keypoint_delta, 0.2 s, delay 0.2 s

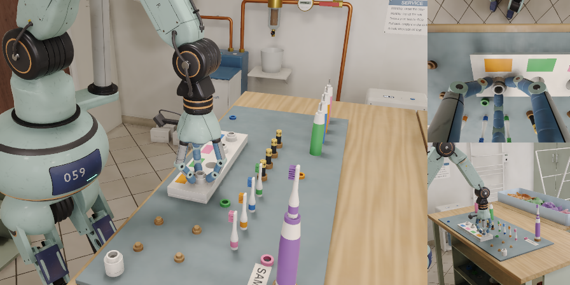R -31 436 750, 0 100 0, 77 0 64, 26, tips 0 -21 146, 18 11 146, -19 11 146. Base. Camera 486, 0 43 90, 100 0 0

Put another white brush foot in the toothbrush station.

R495474490487499490512499511t500492500i507503500m493503500
